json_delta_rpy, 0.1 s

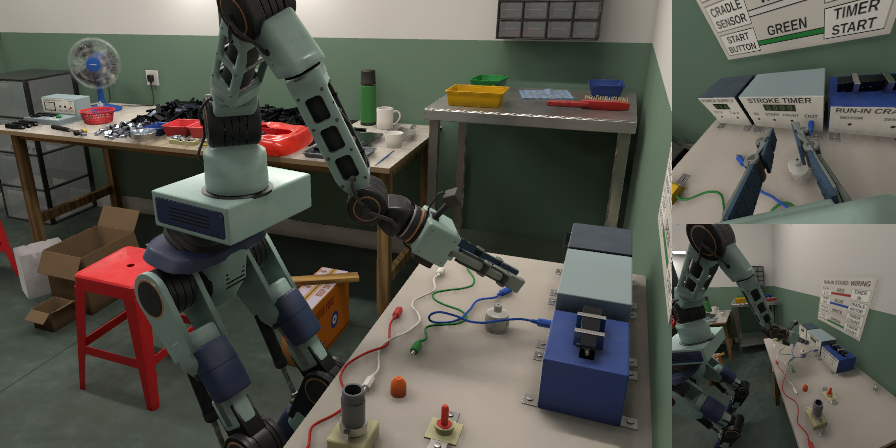R 600 55 879, 72 47 -50, 55 -84 1, 30. Camera 906 -906 1359, -53 77 -36, 83 56 -2

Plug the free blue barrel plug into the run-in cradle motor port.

{"arm": {"position": {"x": -9.2, "y": 9.4, "z": 0.2}, "rotation": {"roll": 0.0, "pitch": -0.1, "yaw": 3.9}}}
